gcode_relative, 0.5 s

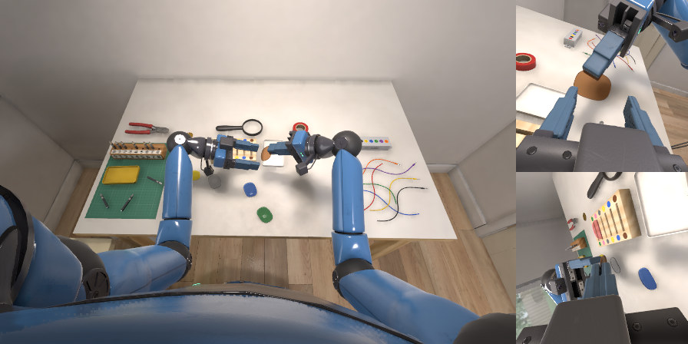R 549 34 940, 21 84 -51, -5 -51 -86, 2. L 520 88 929, 15 -95 -28, -98 -19 11, 65. Camera 98 10 1538, 52 8 -85, 16 -99 0

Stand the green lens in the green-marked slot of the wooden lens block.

T1 G91 G1 X33.7 Y27.5 Z12.8 A-25.3 B-2.7 C3.0 S0.0
T2 G91 G1 X-67.0 Y-9.8 Z-13.6 A18.3 B3.5 C14.6 S78.7
